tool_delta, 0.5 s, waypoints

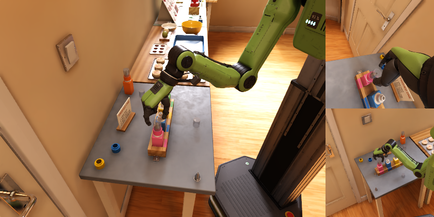R -31 497 520, 0 100 0, -86 0 -52, 27, tips 15 17 124, 15 76 126, 7 44 70, -10 41 63. Base. Camera 657, -1 65 76, 100 2 0

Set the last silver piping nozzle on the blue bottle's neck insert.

R501500476501500500501t500500500i500500500m500500503r500500503 B500500500
